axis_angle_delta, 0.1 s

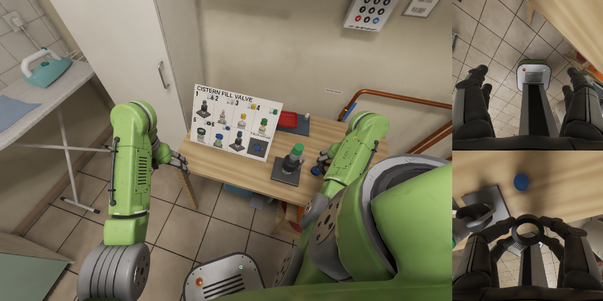R 337 -521 167, 0 0 -100, -77 -64 0, 36, tips 19 -26 146, 18 26 146, -18 28 146, -18 -28 146. L 450 89 267, 0 0 -100, 0 -100 0, 126, tips 18 74 147, 18 -74 147, -18 -74 147, -18 74 147. Base. Camera 101 -23 835, 54 -16 -82, -29 -96 0

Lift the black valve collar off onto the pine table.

right position: -1.6 -0.9 -5.6; rotation: -0.07 0.05 -1.00 4.3; gripper: 2.1; thumb: -0.1 1.2 -0.4; index: 0.1 -1.8 -0.5; middle: 0.1 -2.1 -0.7; ring: 0.1 2.2 -0.7
left position: 0.0 0.0 0.0
base: 0.0 0.0 0.0
